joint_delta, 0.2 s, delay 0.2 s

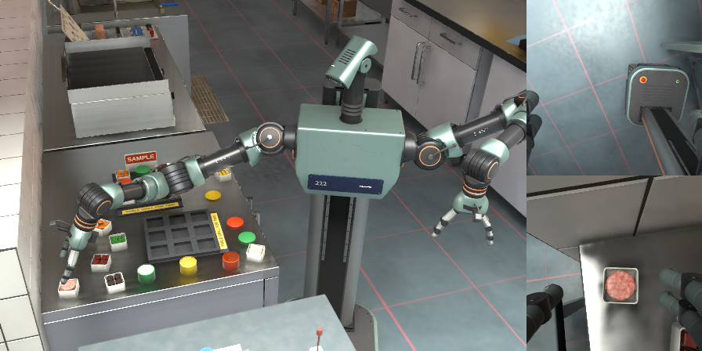R joints 36 62 65 31 -92 134, 484 -764 110, 15 -42 -89, -95 -31 -1, 86, tips 0 -55 146, 12 48 147, -12 48 147. L joints 13 121 139 -60 77 -48, 314 325 197, 0 0 -100, 0 -100 0, 126, tips 0 75 145, 12 -74 147, -12 -74 147. Torso joints 644. Base. Camera 1656 -97 1226, -83 -9 -55, -11 99 2

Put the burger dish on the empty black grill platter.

R537463425451506499478t500513500i500490500m500490500 L501499501500501501500 B500500500
